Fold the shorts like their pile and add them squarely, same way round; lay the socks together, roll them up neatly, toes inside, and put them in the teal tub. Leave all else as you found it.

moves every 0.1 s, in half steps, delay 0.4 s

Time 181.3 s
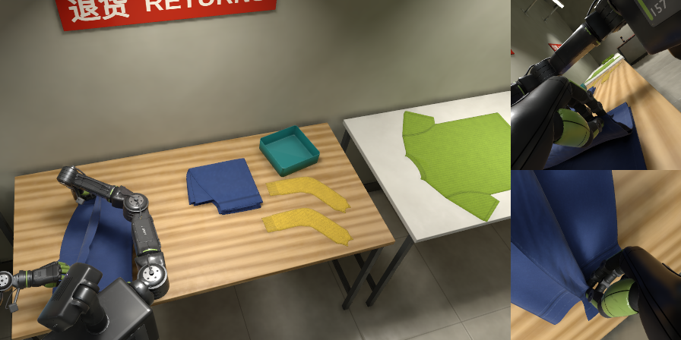C550 R356899543557562554435574485000t518545622i522560626m505556625r488552622l472554609e411855496 L359893437560577520426563476000t515453621i524443626m503444625r487449622l472447609e294884354

R493510495505498493500 L486518493501500496500
R493508495503498493500 L488516492501500496500
R495508497503500493500 L489516494501500496500
R495506497503500495500 L489514494501500496500
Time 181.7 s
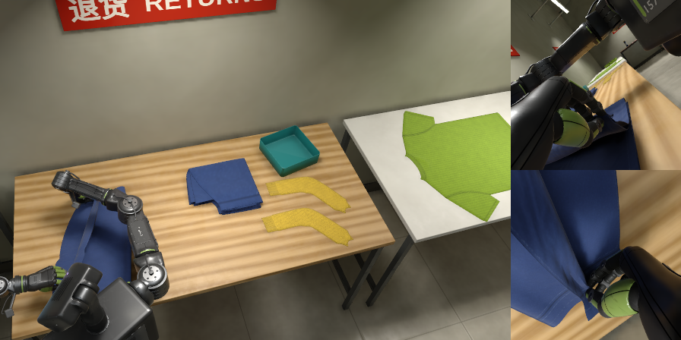C550 R354902542561556556440579487000t518545622i522560626m505556625r488552622l472554609e407856494 L355898436564574521429567477000t515453621i524443626m503444625r487448622l472447609e296888351

R495504497503500497500 L491510496e501502496
R498502498 L495504497500500498500e498498498
L499500496
hold
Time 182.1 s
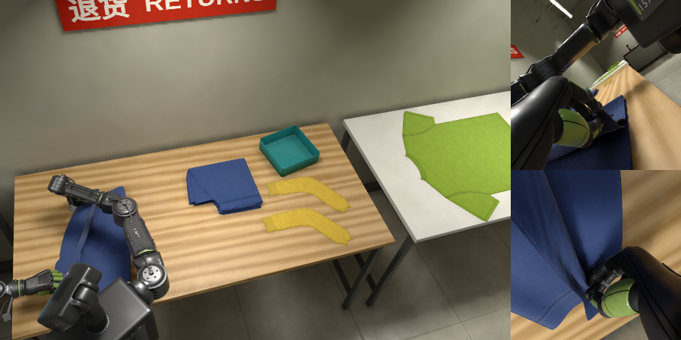C550 R352904542563552558443582488000t518545622i522560626m505556625r488552622l472554609e403857492 L352902435566572522432569478000t515453621i524443626m503444625r487448622l472447609e297891349

hold
hold
hold
hold
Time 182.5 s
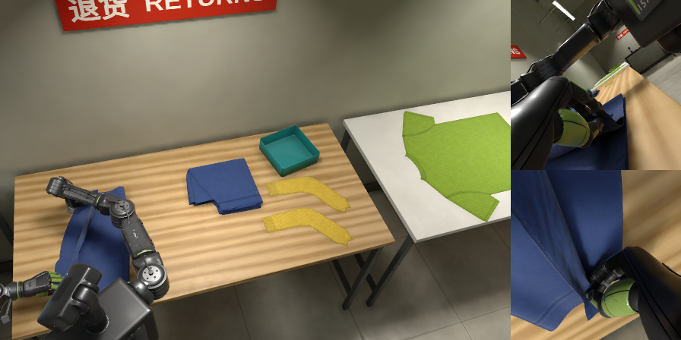C550 R351905541564550558445583490000t518545622i522560626m505556625r488552622l472554609e401858491 L350904434568570522433571478000t515453621i524443626m503444625r487448622l472447609e297892348

Rt500517492i498485494m500494497r500501500l500501500 Lt503485493i496514494m501506497r501499500l500498500
R502498498t498501499i498493497m499499499r500505500l500505500 Lt501500500i497505498m501501499r500495500l500494500
Rt497491502i499498499m499503500r500507500l500506500 Lt500511503i498500499m501497500r500493499l500495500
Rt497489503i499499500m499503501r500506500l500506500 L500500498t501513503i499499499m501497500l500494500
Rt497489502 Lt502512503l500496500
Rt499492501i500502500m500503500r500504500l500504500 Lt501511502i500496501m501496501r500496500l500495500
R500498498t500497500r500503500 Lt500504500m500496500l500496500
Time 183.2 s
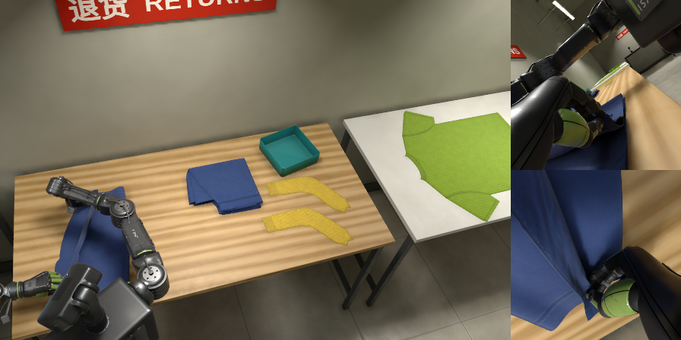C550 R351905541564550558445583490000t518545622i522560626m504556625r488553622l472555609e401858491 L350904434568570522433571478000t514453621i522442626m503444625r487447622l472445609e297892348

L500498498t500500499m500497500
Ri500501500 Lm499500500
Rt500498500i500503500m500503500r500502500l500503500 Lt500501500i500498500m500499500r500498500l500498500
R500498498 Ll500498500
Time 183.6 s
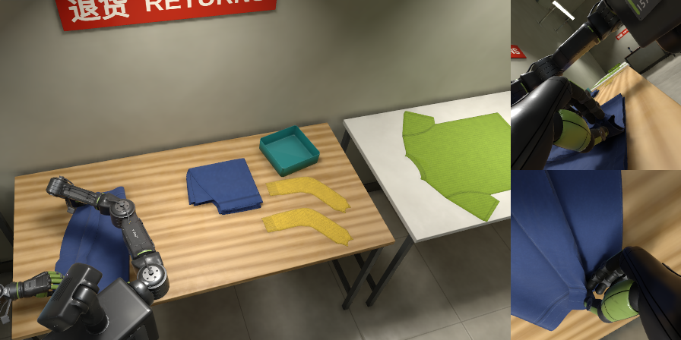C550 R351905541564550559445583490012t515533625i521559626m504559625r488560622l472562609e401858491 L350904434568570522433571478013t515468625i521441625m504440625r487440621l472439609e297892348

R499498496t500496500i500504500m500504500r500504500l500504500 L500498498t500504501i500497500m500497500r500496500l500496500
R499496496 L497498497t500503500
R497496497i500502500l500502500 L497498497i500498500m500497500
R495496497r500501500 L495498497l500499500
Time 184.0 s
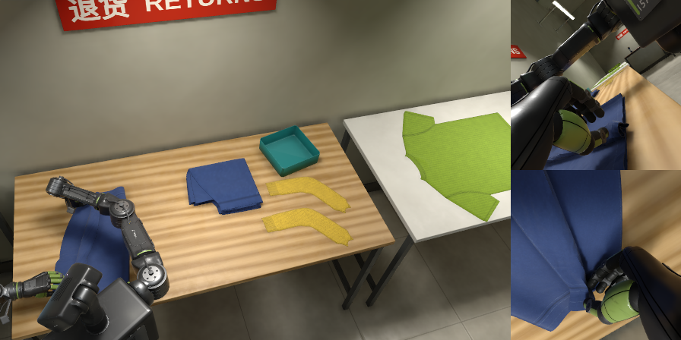C550 R351905541564550559445583490015t515532624i521561625m504562625r488562622l472564609e401858491 L350904434568570522433571478016t515468624i521438626m504438625r487438621l472436609e297892348

R493498495500498502500t500499500i500502500m500502500r500501500l500501500 L493498497t500502500i500498500r500499500l500499500
R490496494501498504500i500501500r500501500 L491498496
R490496494501498504500t500498500i500502500r500502500l500502500 L489498494m500499500r500498500l500498500
R488496492501498504500i500501500r500501500 L484498493
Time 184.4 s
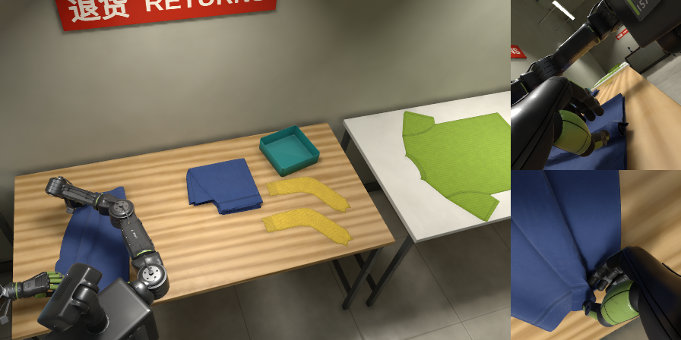C550 R350905541564550558445583490022t515528624i521565625m504565625r488566622l472568609e400858491 L349904434568570522433571478022t515472624i521435626m504435625r487434621l472432609e297892348

R486496491499500504500t500498500i500501500m500501500r500501500 L482496492t500501500i500499500m500498500
R484496491499500504500r500501500 L482496492m500499500
R484494491501498504500i500501500m500502500l500501500 L482498492t500502500i500498500m500499500r500499500l500499500
R486494491501498504500t501499500r500501500 L482498492m500499500
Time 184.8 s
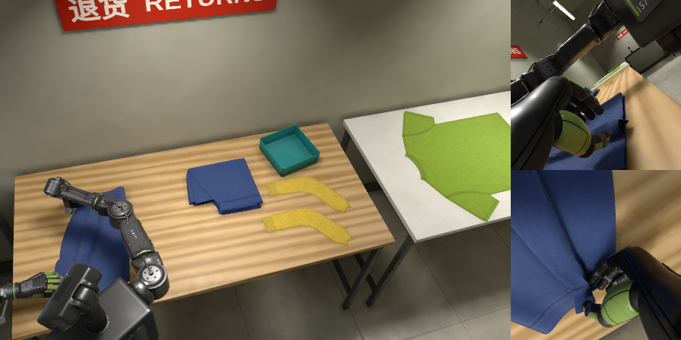C550 R348905540562551559444582489025t515527624i521567625m504567625r488567622l472569609e399858490 L347904433568570522433571478025t515473624i521433626m504433625r487433621l472431609e297892347

R486494491501500504500t501498500i500502500r500501500l500502500 L482498492r500498500l500498500
R486494493500500508500i500501500r500501500e493494497 L482496494500500502500t500501500m500499500
R486494493501500512500t500499500i500501500r500501500e503494503 L484494493499500504500t500501500i500499500m500499500
R488492492499500515500e508496507 L486492493
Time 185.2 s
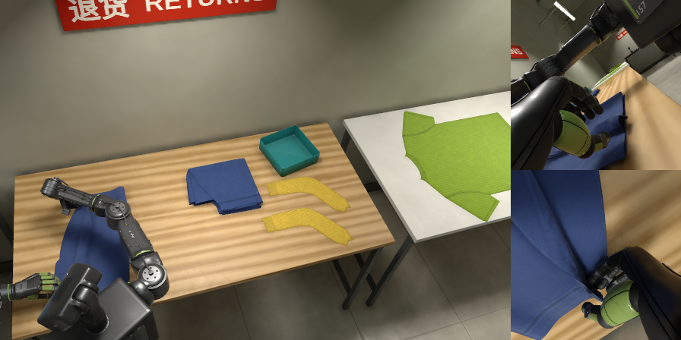C550 R345905539561553560441580489027t514526624i521568625m504568625r488569622l472570609e397858489 L343904432568570522433571478027t515474624i521432626m504432625r487432621l472430609e296891346

R490490492498500517500t500499500i500501500m500501500r500501500l500501500e517498511 L486492493497498505500t500501500m500499500r500499500l500499500
R488486492498502517500 L484490493497498507500e490486494
R488484490498502517500i500501500r500501500 L484488491497498507500t500501500i500499500m500499500e490482494
R486478491500502518500 L484482491497500505500
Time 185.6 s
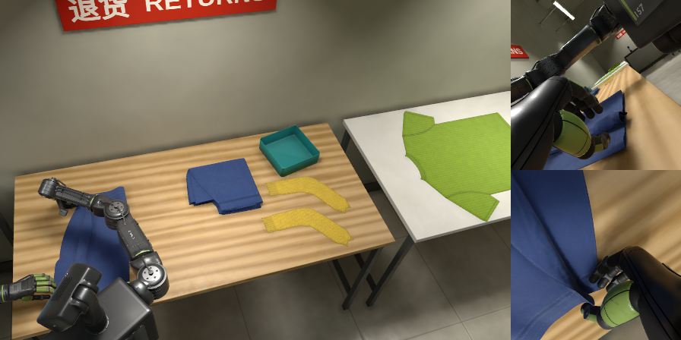C550 R340904537557556560437577489031t515524624i521570625m504569625r488570622l472572609e397856489 L338903430567571522432570478030t515476624i521431626m504431625r487430621l472428609e296890345

R488482490499502516500t500499500i500501500m500501500r500501500l501501500 L483486489497500505500t500501500m500499500r500499500l500499500
R488480492498502517500 L484482491497498505500
R486478491498500519500t500499500m500501500r500501500l500501500 L484480491497498507500t500501500i500499500m500499500
R488478490498500519500 L483480489
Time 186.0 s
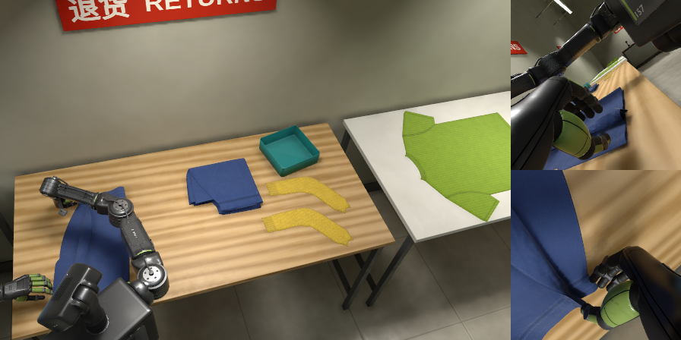C550 R337902536550564559427568488032t515523624i521571625m504570625r487571622l472573609e400855491 L334901429563574521430567476032t515476624i521430626m504430625r487429621l472427609e294886343

R488480490499502516500 L484480491497498505500
R492486493500502510500 L490488494
L497496497500500502500
L502498500
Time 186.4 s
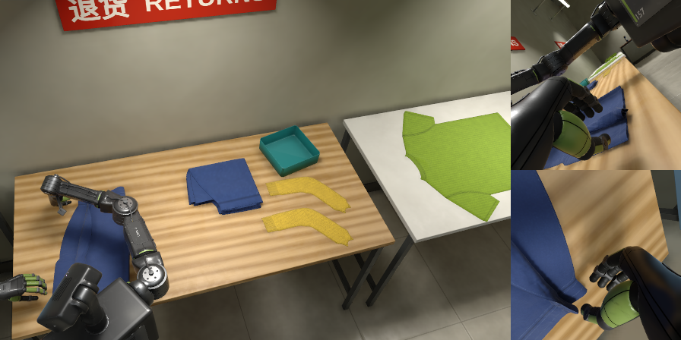C550 R334899534543570557420559489034t515522624i521571625m504571625r487572622l473574609e404855493 L331899427561577520428564474033t515477624i521429626m504429625r487428621l472426609e293883342

hold
hold
hold
R504498499
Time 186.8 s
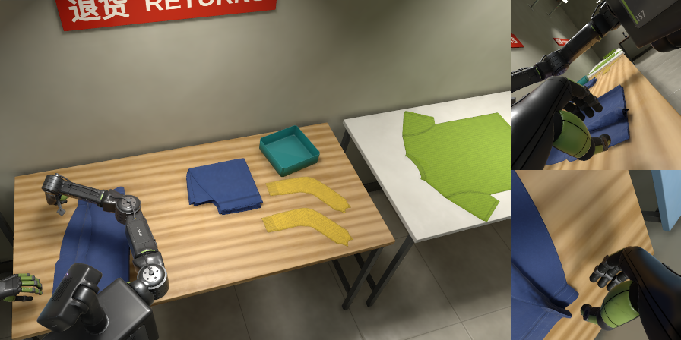C550 R331896533536574557414551489034t515522624i521571625m504571625r487572622l472574609e406855494 L328896426559579519426562472034t514478624i521428626m504428626r487428621l472426609e292881341

L502500502
hold
R502500500
L502498500
hold
R505496495497500503500t500498500i500501500m500501500r500501500l500501500 L507496503498500502500t501502500i500499499m500499499r501499500l501498500
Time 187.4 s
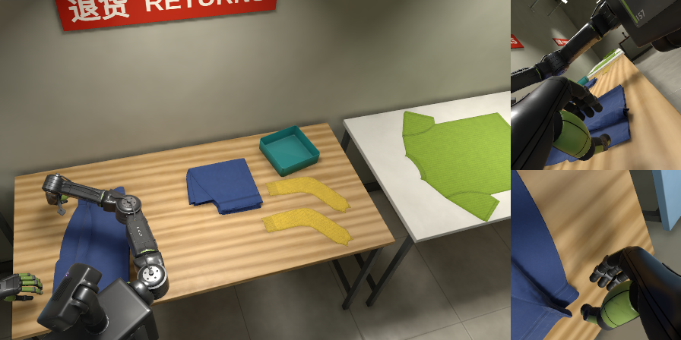C550 R331896533537574557415551489034t515522624i521571625m504571625r487572622l472574609e406855494 L328896426558579520426562473035t514478624i521428626m504428626r487428621l472426609e292881341

R509496486493500506500 L513496512497498507500m500499499
R513496477491502508500t500497500i500503500m500503500r500502500l500503500 L518496519496498511500t500503500i500497500m500498500r500497500l500497500
R517496474488502511500r500502500 L523496522495498515500
R520496471486502513500t500497500i500503500m500503500r500503500l500503500 L526496525494496518500t500503500i500497500m500497500r500497500l500497500
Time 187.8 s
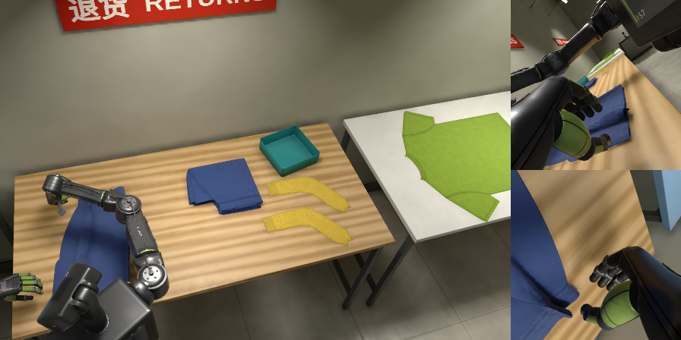C550 R332896533536574556414551489034t515522624i521571625m504572625r487572622l472574609e406855494 L328896426558579520426561472035t515478624i521428626m504428625r487428621l472426609e292881341

R522496471487502515500 L526496527494496518500m500497500r500498500e494476530
R522496469485502516500t500496500i500503500m500503500r500504500l500504500 L528498527494496518500t500504500i500497500m500496500r500497500l500497500e495474532
R522498469483504516500i500503500 L531498528492496520500i500497500e496472538
R521498467483504518500t500496500i500504500m500504500r500504500l500504500 L531498528493496522500t500504500i500496500m500496500r500496500l500496500
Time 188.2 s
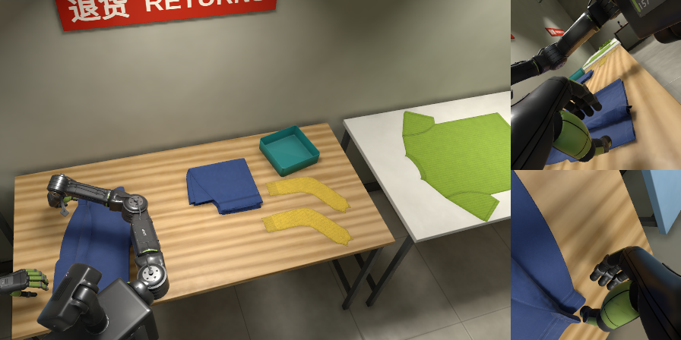C550 R334896528531581550411543486040t515519624i521574625m504574625r487575622l472577609e411856496 L332896430550585517421553469040t515480624i521426626m504426625r487425621l472423609e291880344

R523498466481502518500 L531496528493496522500t500503500
R526498468481502518500t500496500i500504500m500505500r500504500l500504500 L533496528491494524500t500505500i500496500m500496500r500495500l500495500
R526500468480504519500 L535498527491494524500m500497500
R526498468480504521500t500495500i500505500m501505500r500505500l501502500 L534500525491496524500t500505500i500495500m500495500r500495500
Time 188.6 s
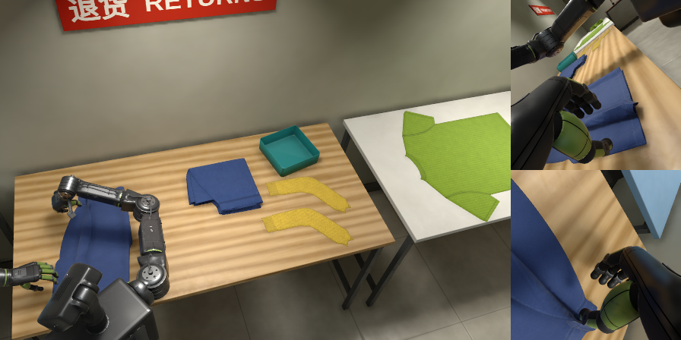C550 R338896521522589540406530484047t515516624i521578625m504578625r487579622l472581609e421859499 L337896437537592513415539464047t515484624i521422625m504422625r487422621l472420609e290874351

R526498470480502521500l501502500 L534500523491496524500l500498500
R527500472480502521500t500495500i500505500m500505500r500505500l500505500 L535498521491494526500t500505500i500495500m500495500r500495500l500496499
R527500472478504521500m500503500 L534500517491494526500r500497500
R525500474480504519500t501496500i500504500m500504500r500504500l500502500 L534502515491496524500t500504500i500496500m500497500r500497500l500496499e519452551
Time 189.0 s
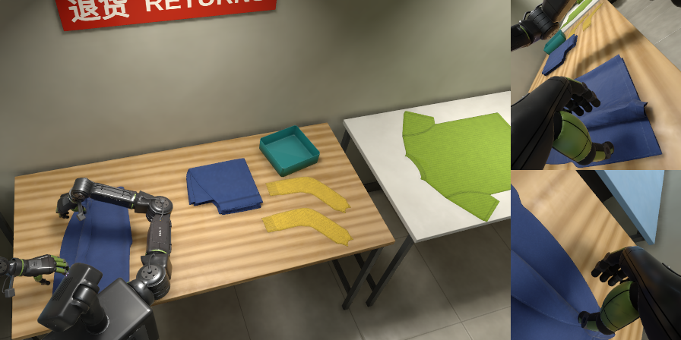C550 R343896513509596526402514483056t515512624i521582625m504583625r487583622l472585609e433863500 L344896443519598507411521459056t515489624i521418625m504418625r487417621l472414609e291867361

R526502476481502518500m500502500l500502499 L534502513491496523500m500498500r500498500e521454549
R526506476483500516500 L533506511494496520500e521470542
R526514478485500514500t500499500 L532514507496496517500
R522520481486498511500 L530520506497496515500
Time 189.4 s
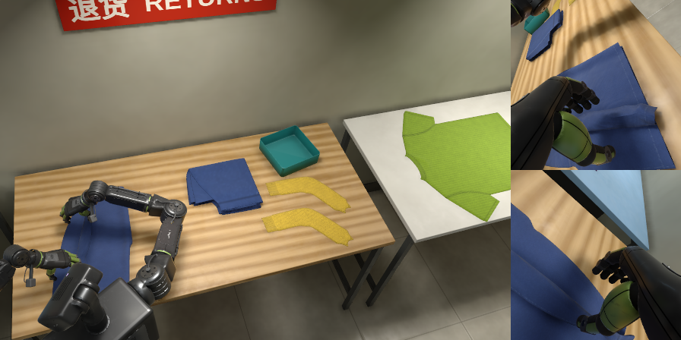C550 R348897507493599511401495485066t514507624i521587625m504588625r487588622l472590609e446867500 L350897448500600500411500455067t515494624i521413625m504412625r487412622l472411609e293859372

R519524486488498511500 L528524504497496513500
R514524489490500510500 L519522504496498511500
R509522492493500508500 L509520502498498509500
R501516496497498503500 L502518498
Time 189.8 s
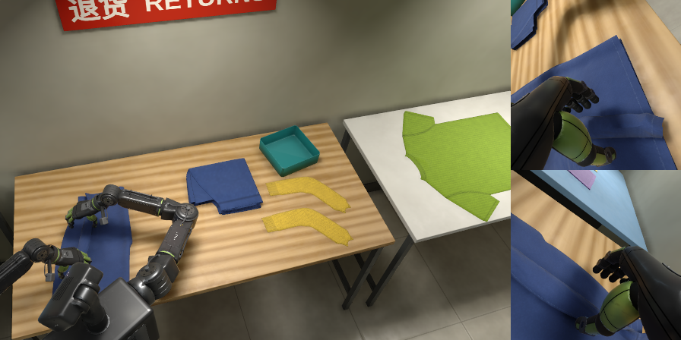C550 R353899502482598499403482486070t515504624i521589625m504589625r487590622l473588609e457869497 L357899451485599495414484452070t515496624i521411625m504411625r487410622l472408608e298851382

R497514497 L499516494500500502500
R495514495 L495514495
R495512495500500500500 L495512497
R497508497 L497508497
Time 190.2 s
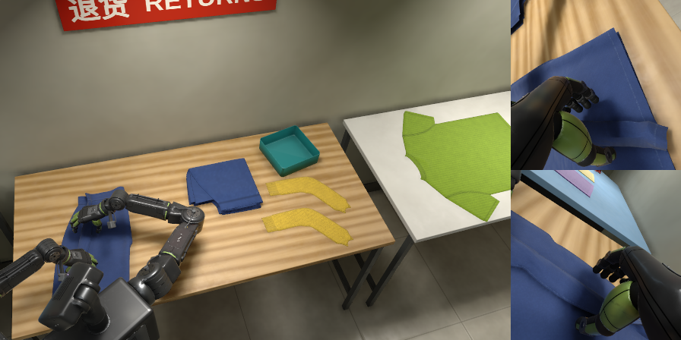C550 R356905500475597492404475487070t515504624i521589625m504589625r487590622l473588609e464871495 L360904452477597492416477451070t515496624i521411625m504411625r487410622l472408608e302850388

hold
L499500496
hold
hold
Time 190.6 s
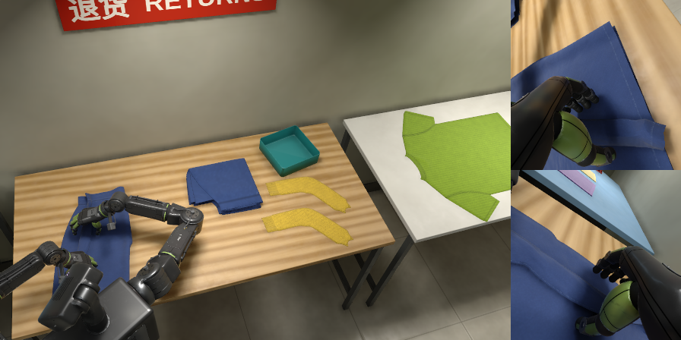C550 R355907500476597491404475487070t515504624i521589625m504589625r487590622l473588609e463872495 L359908451477597492416476451070t515496624i521411625m504411625r487410622l472408608e302852387

hold
hold
R497496497
L499498496
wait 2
L500498498
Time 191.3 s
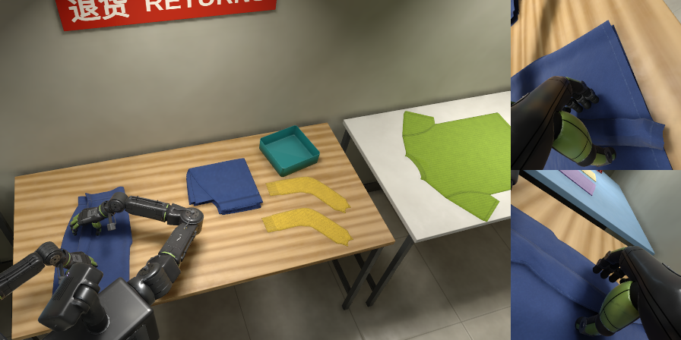C550 R355908500476597492404475487070t515504624i521589625m504589625r487590622l473588609e463873495 L359908451477597492416476451070t515496624i521411625m504411625r487410622l472408608e302852387

hold
R497498497 L495498497
R493500497 L493498497
R491500496 L491500498
R491498496 L491500496
R489498496500502500500 L489500496
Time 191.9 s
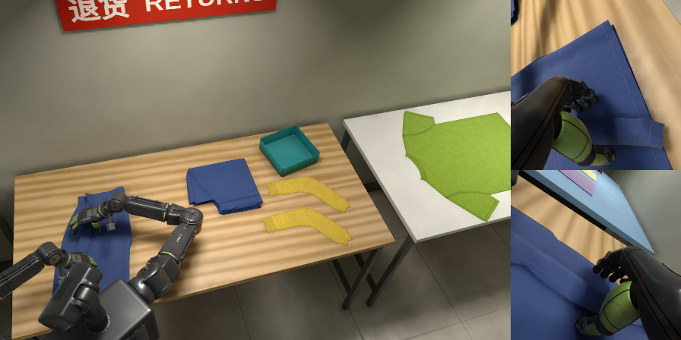C550 R354908499476597492404475487070t515504624i521589625m504589625r487590622l473588609e462873495 L359908451477597492416476451070t515496624i521411625m504411625r487410622l472408608e302852387

R487498497 L489498496
R485498495 L487498495
R482498494 L485498495
R480498494 L485498495
